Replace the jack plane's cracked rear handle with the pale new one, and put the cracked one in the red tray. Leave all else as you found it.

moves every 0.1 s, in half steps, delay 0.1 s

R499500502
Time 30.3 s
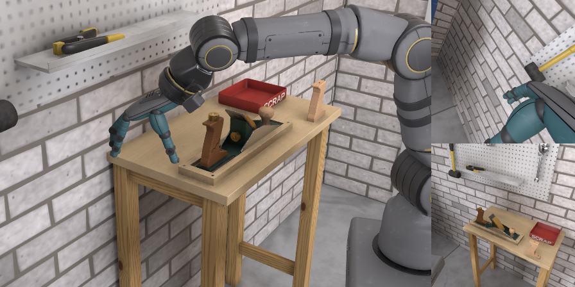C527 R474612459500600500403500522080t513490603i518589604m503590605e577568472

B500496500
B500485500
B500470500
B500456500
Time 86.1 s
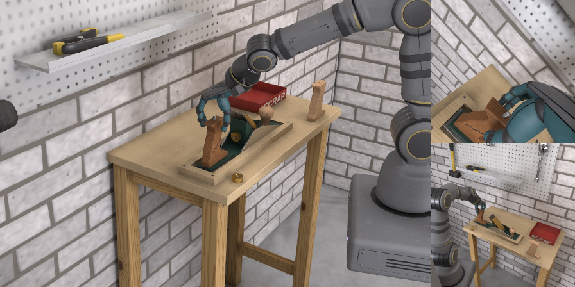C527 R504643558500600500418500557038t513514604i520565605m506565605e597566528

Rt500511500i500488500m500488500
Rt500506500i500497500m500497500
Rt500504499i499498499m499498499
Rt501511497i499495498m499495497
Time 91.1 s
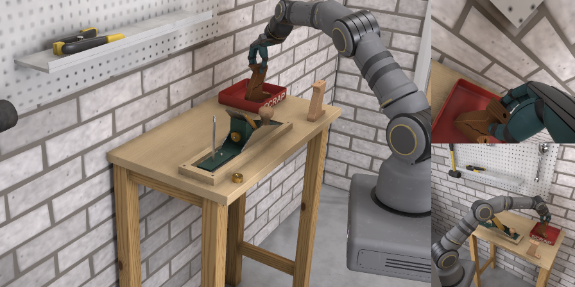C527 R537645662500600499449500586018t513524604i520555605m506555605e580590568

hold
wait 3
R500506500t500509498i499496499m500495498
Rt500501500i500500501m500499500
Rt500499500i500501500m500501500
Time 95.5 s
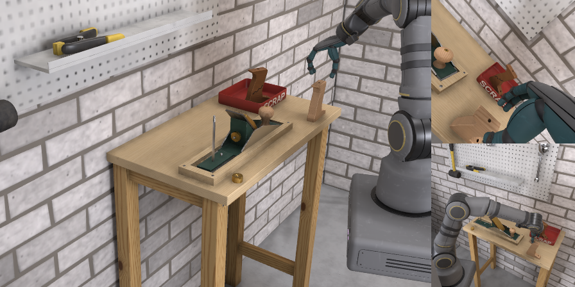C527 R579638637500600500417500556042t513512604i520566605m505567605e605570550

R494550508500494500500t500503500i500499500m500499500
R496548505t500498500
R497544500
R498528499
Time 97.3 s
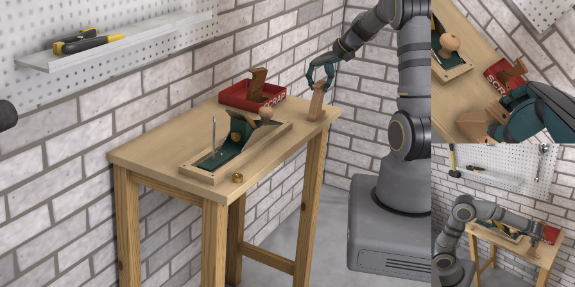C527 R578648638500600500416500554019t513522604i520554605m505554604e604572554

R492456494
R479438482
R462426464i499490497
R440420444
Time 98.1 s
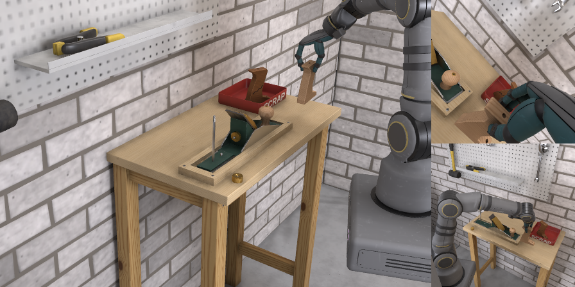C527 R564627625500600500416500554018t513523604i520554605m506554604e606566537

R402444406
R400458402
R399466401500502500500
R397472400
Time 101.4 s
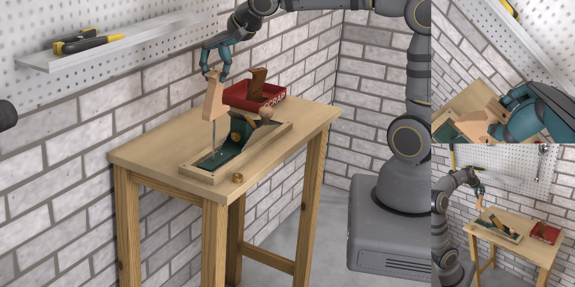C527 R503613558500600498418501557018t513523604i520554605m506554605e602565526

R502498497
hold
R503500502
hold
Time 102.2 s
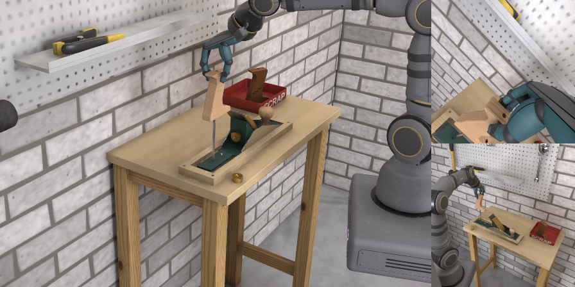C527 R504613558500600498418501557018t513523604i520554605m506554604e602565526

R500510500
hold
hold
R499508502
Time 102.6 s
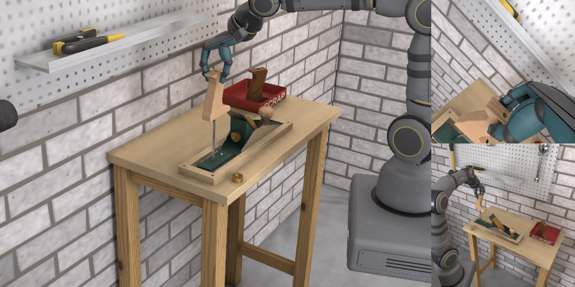C527 R504614558499600498418501557018t513523604i520554605m506554604e603565526

Rt503519494m499493498
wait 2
R499504502
R499500502
R499498502
R499494502
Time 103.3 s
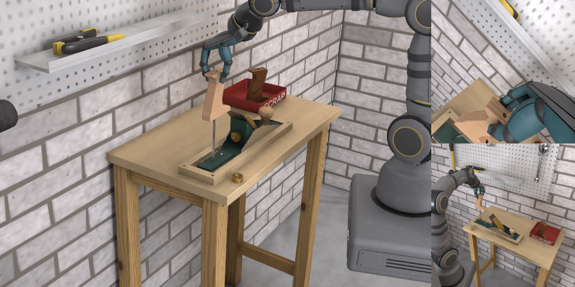C527 R504613558500600498418501557018t513523604i520554605m505554605e602565526

hold
hold
hold
hold
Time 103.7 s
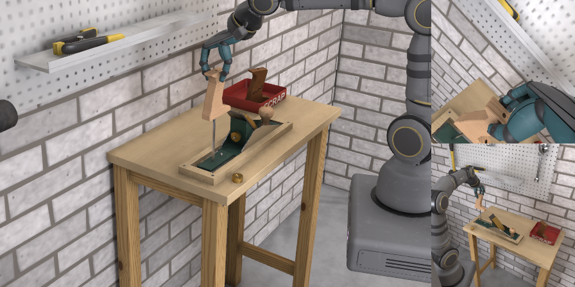C527 R504613558500600498418501557018t513523604i520554605m505554605e602565526

R500498500502498501500
R500500500504496501500
R500502500
R500504503
hold
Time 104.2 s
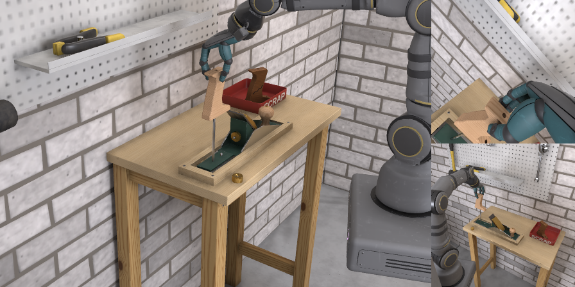C527 R504613558500600500417500555018t513523604i520554605m505554605e603565526

R502502504
R499500504
R495500504
R494500501
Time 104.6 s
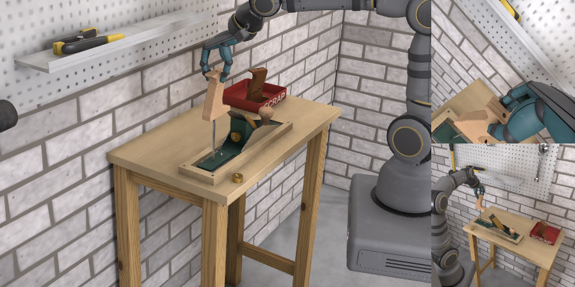C527 R504613559500600500417500555018t513523604i520554605m505554605e603565526

R495500496
R501500496
R504500495
R507500498
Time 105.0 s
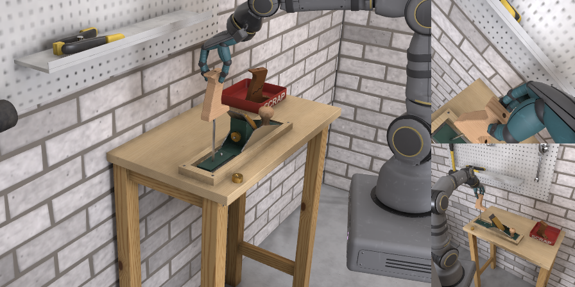C527 R503614558500600500417500555018t513523604i520554605m505554605e603565526

R506500502
R504500505t501519494
R500500507
R496502505
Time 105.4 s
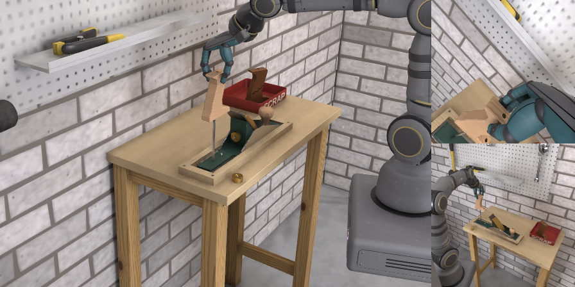C527 R504614558500600500417500555018t513523604i520554605m505554605e603565525

R496504502
R496506499
R498506499
hold
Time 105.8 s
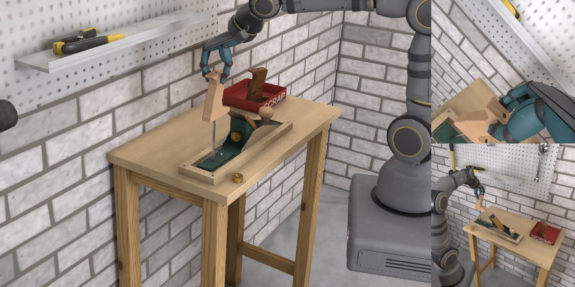C527 R504614558500600500417500555018t513523604i520554605m505555605e603565526

hold
hold
R499514502
R499526502
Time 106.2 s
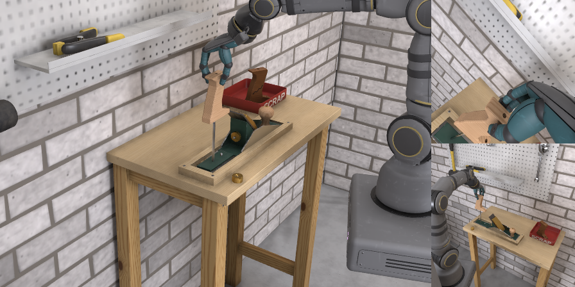C527 R504615558500600500417500555018t513523604i520554605m505555605e603565526

R500526500
R500516500
hold
hold
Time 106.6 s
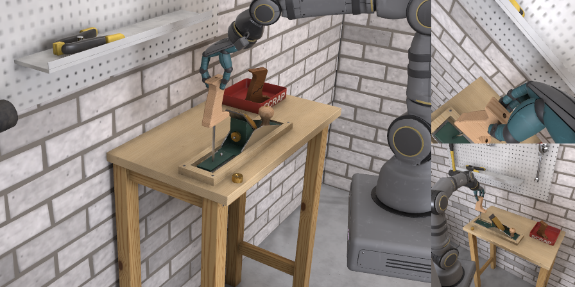C527 R504619558500600500417500555018t513523604i520554605m505555605e603565526

hold
hold
R499512502
R499528502500502500500
R499552502500504500500
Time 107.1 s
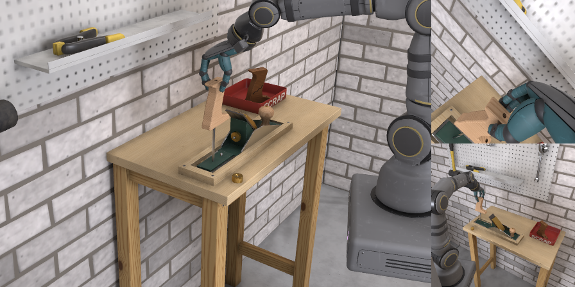C527 R504620558500600500417500555018t513523604i520554605m505555605e602565526

R499568502
R499578502
R500580500500502500500
R500568500
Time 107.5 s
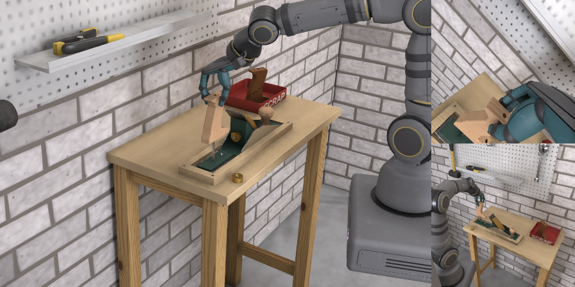C527 R503631558500600500418500557018t513523604i520554605m505555605e600565528

R500554500
R500540500
R502528501
R500522500
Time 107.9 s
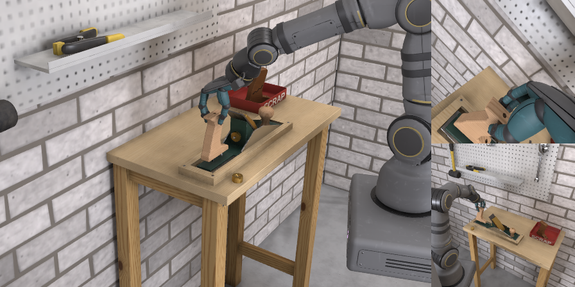C527 R503640558500600500418500557018t512523604i520554605m505555605e598566529

R500518500
R500514500
hold
hold
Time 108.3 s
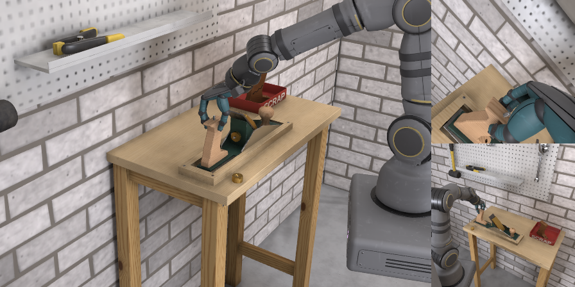C527 R503643558499600500418499557018t512523604i520554605m505555605e597566530

hold
Rt502510498i499495499m500496499
Rt500501500i500499500m500499500
Rt500499500i500501500m500501500
Rt500499500i500502500m500502500
Rt500498500i500502500m500502500
Rt500497500i500502500m500503500
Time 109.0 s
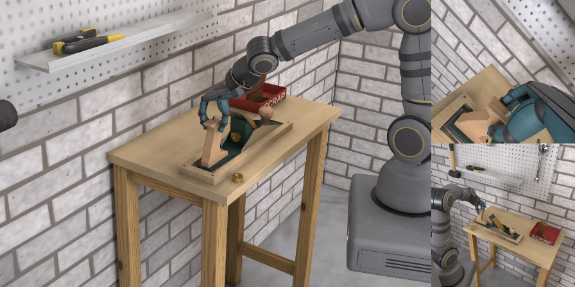C527 R504643558500600500418500557023t512521604i520557606m505557606e597566530

Rt500493500i500507500m500506500
Rt500495500
hold
hold
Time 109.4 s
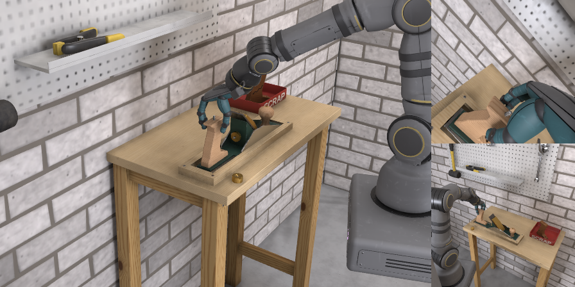C527 R504643558500600500418500557035t512516604i520563606m505563606e597566530

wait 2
R499498502
hold
R499496502
R499494502
R500484500
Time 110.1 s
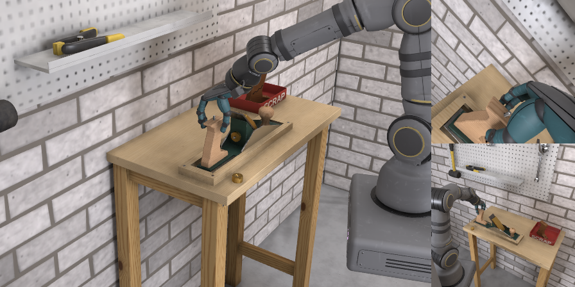C527 R503643558500600500418500557035t512515604i520564606m505563606e597566530

R500470500
R503452500500496500500
R506436495499492502500
R519440484500474500500
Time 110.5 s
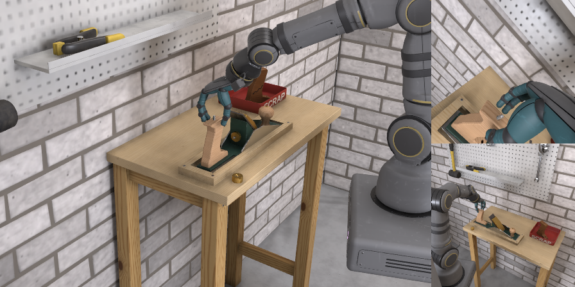C527 R504636558499600500417499556035t512515604i520564606m505563606e600565528

R536458464498450499500
R550480452500428497500
R555496446500416500500
R552512449500412500500
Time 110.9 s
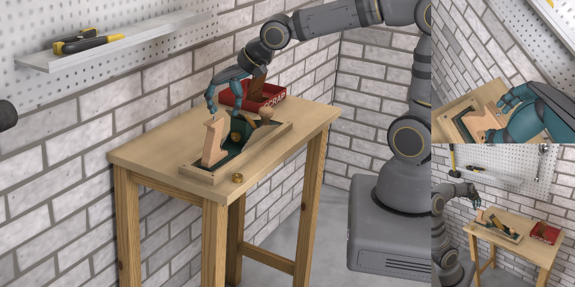C527 R511631551500600500403500525035t512515604i520564606m505563606e609565522

R545534456500416500500
R532564466500422500500
R517596480500430500500
R506612492500440500500
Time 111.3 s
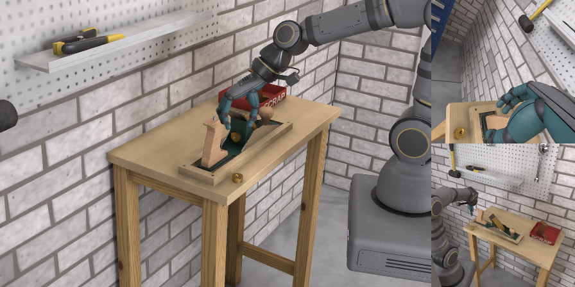C527 R517640544500600500402500479035t512515604i520564606m505563606e609565524

R501612498500448500500
R500594500500458500500
R500572500500468500500
R500546503500480500500
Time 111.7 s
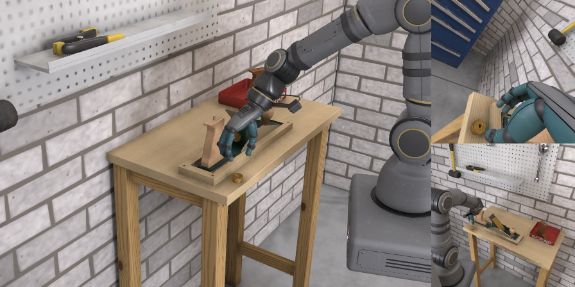C527 R518657544500600500411500454035t512515604i520564606m505563606e598566531

hold
R500508503500496500500
hold
hold
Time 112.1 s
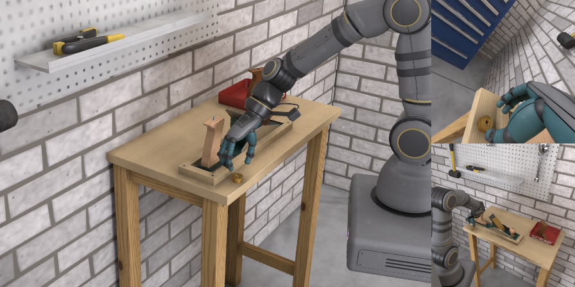C527 R518660544500600500414500450035t512515604i520564606m505563606e595567532

hold
R500510500t501501501i500498500m500499500
R500522500
R500532500t501501500
R499536502
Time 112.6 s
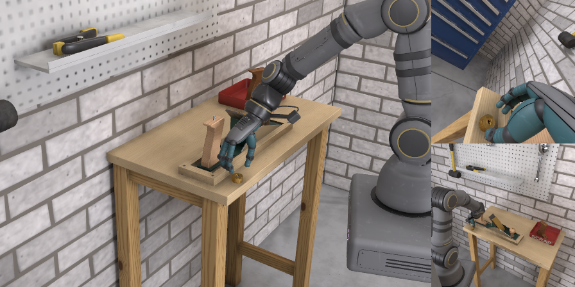C527 R518662544500600500414500450033t513516605i520562606m505562606e594567533

R499534502
R499532502
R500520500
hold
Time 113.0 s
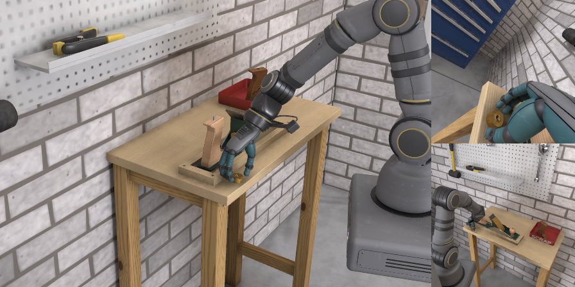C527 R518668544500600500414500450033t513516604i520562606m505562606e591568535

R500502500
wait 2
Rt500505500i500493500m500494500
Rt500511500i500489500m500488500
Rt500503499i499498499m500498499
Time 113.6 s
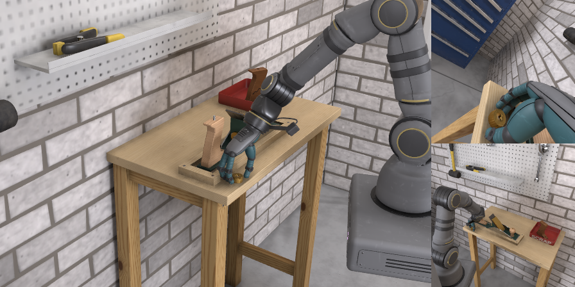C527 R518668544500600500414500450027t513519604i520558606m505559606e590568535

Rt500507499i499496499m500497499
Rt501511497i499495498m500496498
Rt501513497i499493498m500494498
R499492502i499493498m500494498
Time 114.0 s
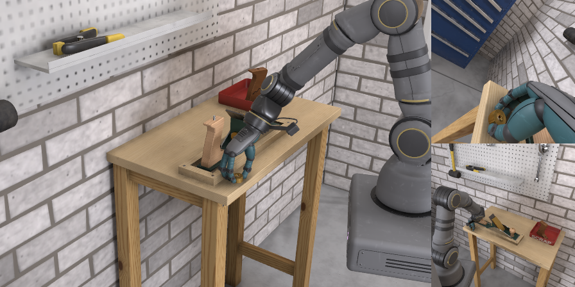C527 R518668544500600500414500450018t513524604i520555605m505555605e590568535

R499478502t501512497m500494498
R499456502500496500500
R500436500500490500500
R500416500500480500500
